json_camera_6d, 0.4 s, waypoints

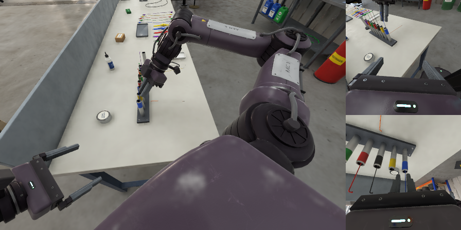R -126 -96 557, -55 66 51, 46 75 -47, 16. L -247 138 372, 50 -20 84, 68 70 -23, 110. Camera 550, 0 -59 -80
{"right": {"position": [-0.126, -0.096, 0.557], "rotation": [0.690, 0.022, 0.723, 0.465, 0.753, -0.467], "gripper": 0.016}, "left": {"position": [-0.247, 0.138, 0.372], "rotation": [0.541, -0.688, -0.484, 0.678, 0.697, -0.232], "gripper": 0.110}}

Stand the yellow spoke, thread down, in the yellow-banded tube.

{"right": {"position": [-0.091, -0.162, 0.601], "rotation": [0.631, -0.349, 0.693, 0.575, 0.810, -0.116], "gripper": 0.031}, "left": {"position": [-0.246, 0.138, 0.372], "rotation": [0.542, -0.687, -0.484, 0.678, 0.698, -0.231], "gripper": 0.110}}
